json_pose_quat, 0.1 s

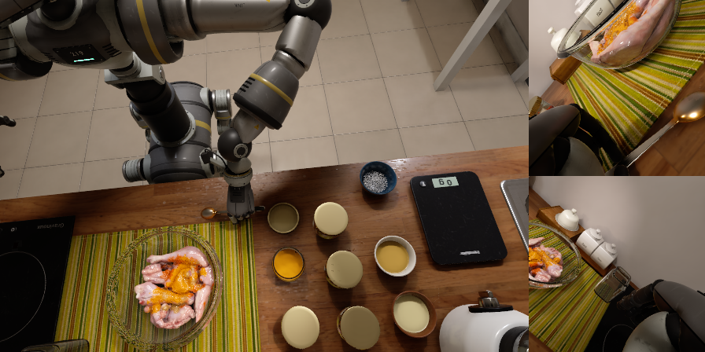R 471 -50 326, 0 0 -100, 100 0 0, 81, tips 13 -10 103, 18 89 104, 3 90 105, -11 90 102, -24 88 86. L 538 318 20, 0 5 -100, -99 15 0, 1, tips 15 -29 90, 16 -47 92, 5 -37 54, -9 -35 48, -18 -34 44. Camera 756 415 750, -39 -4 -92, 8 99 -7
{"right": {"position": [0.471, -0.050, 0.326], "rotation": [0.000, 0.708, 0.707, 0.001], "gripper": 0.081, "thumb": [0.013, -0.010, 0.103], "index": [0.018, 0.089, 0.104], "middle": [0.003, 0.090, 0.105], "ring": [-0.011, 0.090, 0.102], "little": [-0.024, 0.088, 0.086]}, "left": {"position": [0.538, 0.318, 0.020], "rotation": [0.017, -0.651, 0.759, 0.017], "gripper": 0.001, "thumb": [0.015, -0.029, 0.090], "index": [0.016, -0.047, 0.092], "middle": [0.005, -0.037, 0.054], "ring": [-0.009, -0.035, 0.048], "little": [-0.018, -0.034, 0.044]}}

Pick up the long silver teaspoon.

{"right": {"position": [0.471, -0.050, 0.325]}, "left": {"position": [0.545, 0.339, 0.017], "rotation": [0.021, -0.631, 0.776, 0.019], "gripper": 0.000, "thumb": [0.016, -0.032, 0.088], "index": [0.016, -0.042, 0.090], "middle": [0.005, -0.037, 0.055], "little": [-0.018, -0.035, 0.044]}}
